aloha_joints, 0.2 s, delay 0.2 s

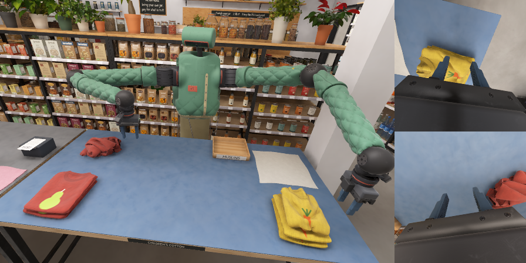R joints 87 79 -88 133 -91 90 -126, 545 -388 182, 0 0 -100, 0 -100 0, 58. L joints 110 36 -140 57 127 -70 87, 990 502 163, -1 -1 -100, 98 -19 -1, 50. Torso joints 652. Base. Camera 1426 -100 711, -87 7 -49, 5 100 5
[1.924, 0.621, -2.447, 1.002, 2.212, -1.213, 1.514, 0.45, 1.520, 1.381, -1.531, 2.316, -1.593, 1.565, -2.207, 0.53, 0.652, 0.000, 0.000, 0.000]

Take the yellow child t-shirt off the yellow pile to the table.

[1.856, 0.532, -2.387, 0.872, 2.217, -1.258, 1.448, 0.45, 1.520, 1.381, -1.530, 2.317, -1.593, 1.565, -2.207, 0.53, 0.652, -0.007, -0.022, 0.062]
